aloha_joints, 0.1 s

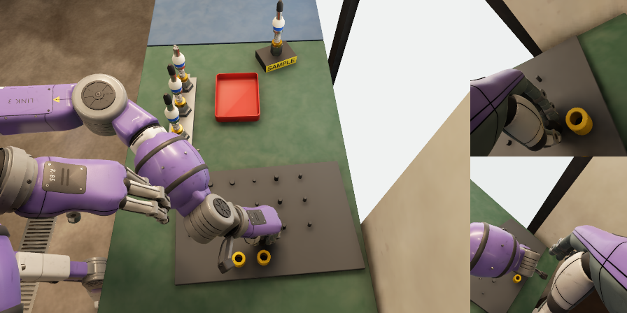R joints 134 31 -66 119 -97 110 -96, 417 -46 381, 0 0 -100, 100 0 0, 96, tips 15 -12 123, 21 106 124, 4 106 125, -13 107 122. L joints 107 7 -105 67 51 -65 85, 634 -24 33, 0 0 -100, -99 -17 0, 12, tips 15 -30 125, 24 -57 126, 7 -57 126, -10 -40 66. Torso joints 445. Base. Camera 558 -250 806, 6 51 -86, 98 -18 -4
[1.873, 0.115, -1.830, 1.165, 0.884, -1.130, 1.491, 0.12, 0.015, -0.030, 0.125, 0.024, -0.057, 0.126, 0.007, -0.057, 0.126, -0.010, -0.040, 0.066, 2.335, 0.533, -1.150, 2.069, -1.691, 1.920, -1.683, 1.00, 0.015, -0.012, 0.123, 0.021, 0.106, 0.124, 0.004, 0.106, 0.125, -0.013, 0.107, 0.122, 0.445, 0.000, 0.000, 0.000]

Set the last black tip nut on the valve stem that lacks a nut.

[1.872, 0.115, -1.830, 1.165, 0.884, -1.129, 1.491, 0.00, 0.016, -0.041, 0.122, 0.023, -0.053, 0.124, 0.006, -0.054, 0.124, -0.010, -0.040, 0.063, 2.335, 0.534, -1.150, 2.069, -1.691, 1.919, -1.683, 1.00, 0.015, -0.012, 0.123, 0.021, 0.106, 0.124, 0.004, 0.106, 0.125, -0.013, 0.107, 0.122, 0.445, 0.000, 0.000, 0.000]
